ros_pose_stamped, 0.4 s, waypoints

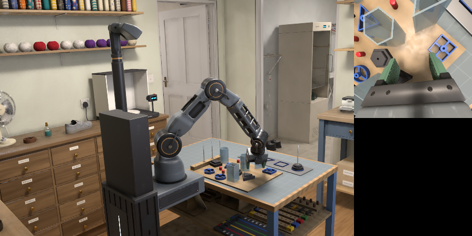R 503 -153 65, 33 37 -87, 75 -66 1, 69. Base. Camera -852 -1131 695, 64 74 -22, 75 -66 -6
pose: {position: {x: 0.5027, y: -0.1525, z: 0.0652}, orientation: {x: -0.879, y: -0.399, z: -0.237, w: 0.104}}
gripper: {position: 0.0687}
base: {forward: 0.0000, left: 0.0000, turn_left: 0.000}

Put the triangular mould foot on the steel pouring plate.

pose: {position: {x: 0.4981, y: -0.1511, z: 0.0883}, orientation: {x: -0.850, y: -0.456, z: -0.232, w: 0.121}}
gripper: {position: 0.0487}
base: {forward: -0.0001, left: 0.0000, turn_left: 0.000}
